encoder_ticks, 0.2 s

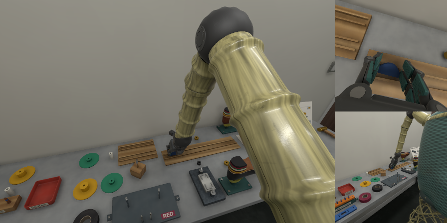R joints 126 -10 8 108 1 13 0, 786 -51 40, 48 12 -87, 22 -98 -2, 55. Torso joints 688. Base. Camera 139 -2 736, 84 -1 -54, -2 -100 0
3484,1935,2144,3281,2056,2193,2044,55,688,0,0,2048

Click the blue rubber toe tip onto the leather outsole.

3486,1935,2145,3282,2057,2191,2045,48,688,0,0,2048
